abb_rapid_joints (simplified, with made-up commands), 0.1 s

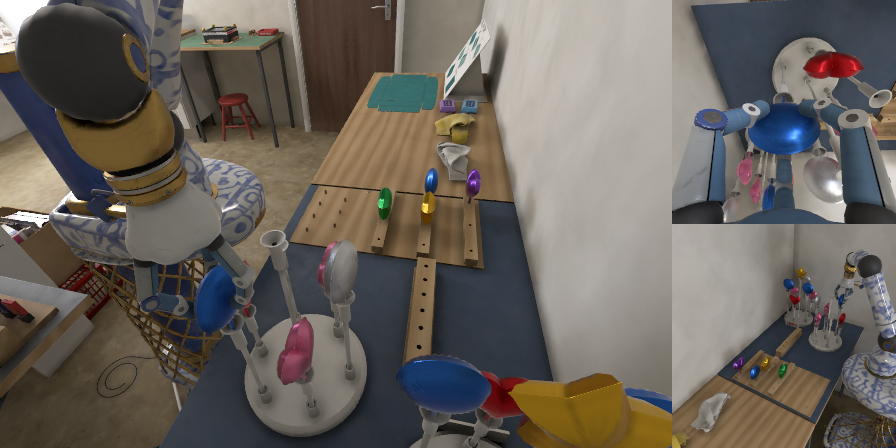R joints 4 28 -59 95 28 71 -126, 379 -332 294, 5 0 -100, 55 84 3, 40, tips 0 -27 146, 24 13 146, -26 15 146. Torso joints 573. Base. Camera 601 -533 600, -23 73 -64, 97 24 -7
MoveAbsJ [4.3,28.0,-58.6,94.6,28.0,70.6,-125.6], v10, fine, tool0;
g_MoveTo 40.1;
Set_thumb [0.0,-26.7,145.9];
Set_index [23.9,13.4,146.1];
Set_middle [-26.0,15.1,146.4];
Set_torso [573.5];
Set_base [0.0,0.0,0.0];

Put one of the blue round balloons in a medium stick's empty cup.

g_MoveTo 38.4;
Set_thumb [0.0,-26.5,145.8];
Set_index [23.2,14.1,146.0];
Set_middle [-23.7,13.8,145.6];
Set_base [0.1,0.1,0.0];
